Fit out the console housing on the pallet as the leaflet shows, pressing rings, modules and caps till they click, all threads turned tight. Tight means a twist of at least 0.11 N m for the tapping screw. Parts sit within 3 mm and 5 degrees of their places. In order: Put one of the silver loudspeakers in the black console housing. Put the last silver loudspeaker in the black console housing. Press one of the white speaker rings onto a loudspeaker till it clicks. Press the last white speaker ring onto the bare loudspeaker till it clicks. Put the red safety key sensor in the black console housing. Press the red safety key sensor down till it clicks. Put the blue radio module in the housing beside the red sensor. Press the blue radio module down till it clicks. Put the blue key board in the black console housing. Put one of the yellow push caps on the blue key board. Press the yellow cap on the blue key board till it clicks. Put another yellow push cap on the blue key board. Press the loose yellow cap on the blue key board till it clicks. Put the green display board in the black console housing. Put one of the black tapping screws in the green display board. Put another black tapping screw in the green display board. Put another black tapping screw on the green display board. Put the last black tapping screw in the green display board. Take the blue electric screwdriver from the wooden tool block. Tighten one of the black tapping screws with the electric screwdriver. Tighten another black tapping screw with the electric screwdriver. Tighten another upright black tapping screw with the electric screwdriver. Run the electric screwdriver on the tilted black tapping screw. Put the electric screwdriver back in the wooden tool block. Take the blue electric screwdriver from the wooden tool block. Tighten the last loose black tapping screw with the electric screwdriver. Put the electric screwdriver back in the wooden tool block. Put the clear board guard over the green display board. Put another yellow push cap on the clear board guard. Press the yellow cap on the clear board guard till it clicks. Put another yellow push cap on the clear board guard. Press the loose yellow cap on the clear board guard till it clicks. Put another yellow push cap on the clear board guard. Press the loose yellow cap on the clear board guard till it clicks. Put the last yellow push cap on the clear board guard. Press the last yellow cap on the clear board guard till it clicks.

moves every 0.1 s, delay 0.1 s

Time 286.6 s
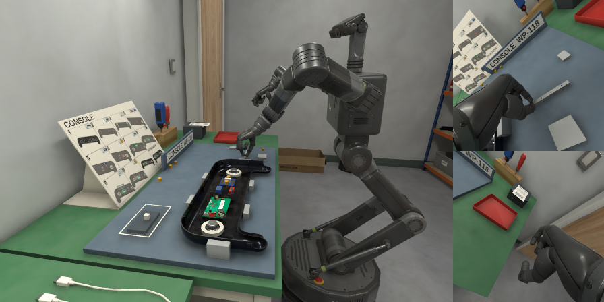C520 R556568645500600500401500517025t517519606i516574608m506543574r490540566l478539559e642530689 L524599523497600501598503482000t515463624i516444626m506456572r490460565l479461559e565505456

hold
L500497499
L500494499
L500484496500499500500
L499475492500497500500
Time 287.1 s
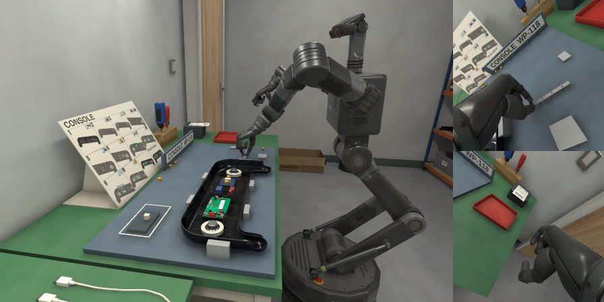C520 R555568645500600500401500517025t517519606i516574608m506543574r490540566l478539559e642530689 L523598523497600501598503483000t515463624i516444626m506456572r490460565l479461559e565504456

L496468480500491500500
L494469469500485500500
L492479461500482500500
L491491457500480500500
L490499456500479500500
